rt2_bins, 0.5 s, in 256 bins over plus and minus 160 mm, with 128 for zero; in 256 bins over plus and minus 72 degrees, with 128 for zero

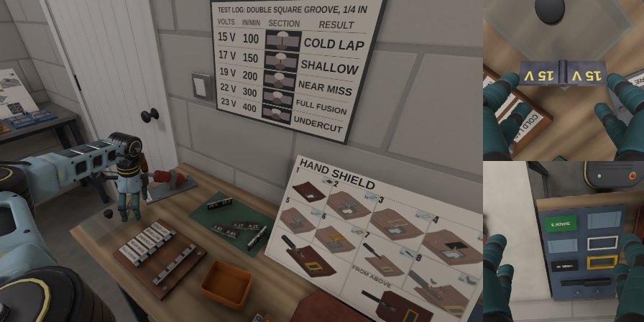R 275 -385 1116, 0 0 -100, 0 100 0, 112, tips 19 -66 131, 19 66 131, -19 66 131, -19 -66 131. L 318 671 883, -8 8 -99, 68 73 0, 86, tips 19 51 131, 19 -52 131, -19 -46 132, -19 44 132. Base. Head 40 33. Camera 120 58 1410, 64 54 -55, 64 -77 0

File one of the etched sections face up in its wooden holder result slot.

0 128 128 128 128 128 128 0 128 128 128 128 128 128 128 128 128 128 128 128 124 131 133 103 102 131 93 128 127 128 128 130 128 128 130 128 128 125 128 128 128 128 128 128
